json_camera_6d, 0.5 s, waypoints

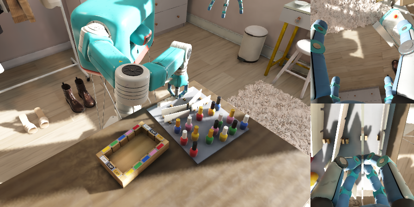R 96 -35 956, 2 73 68, 17 -68 72, 1, tips 0 -7 123, 8 0 123, 0 8 123, -7 0 123. L 327 -440 1032, 1 73 68, -33 65 -69, 126, tips 0 73 123, 73 0 123, 0 -73 123, -73 0 123. Base. Camera 692, -1 -73 -68
{"right": {"position": [0.096, -0.035, 0.956], "rotation": [-0.985, -0.106, 0.137, 0.173, -0.675, 0.717], "gripper": 0.001, "thumb": [0.000, -0.007, 0.123], "index": [0.008, 0.000, 0.123], "middle": [0.000, 0.008, 0.123], "ring": [-0.007, 0.000, 0.123]}, "left": {"position": [0.327, -0.440, 1.032], "rotation": [0.945, 0.216, -0.247, -0.328, 0.649, -0.686], "gripper": 0.126, "thumb": [0.000, 0.073, 0.123], "index": [0.073, 0.000, 0.123], "middle": [0.000, -0.073, 0.123], "ring": [-0.073, 0.000, 0.123]}, "base": [0.000, 0.000, 0.000]}

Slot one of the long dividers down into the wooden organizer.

{"right": {"position": [-0.013, 0.049, 0.835], "rotation": [-0.997, -0.034, 0.063, 0.069, -0.685, 0.726], "gripper": 0.000, "thumb": [0.000, 0.012, 0.111], "index": [-0.017, 0.000, 0.105], "middle": [0.000, -0.016, 0.106], "ring": [0.017, 0.000, 0.105]}, "left": {"position": [0.327, -0.440, 1.032], "rotation": [0.945, 0.216, -0.248, -0.328, 0.650, -0.686], "gripper": 0.126, "thumb": [0.000, 0.073, 0.123], "index": [0.073, 0.000, 0.123], "middle": [0.000, -0.073, 0.123], "ring": [-0.073, 0.000, 0.123]}, "base": [0.000, 0.000, 0.000]}
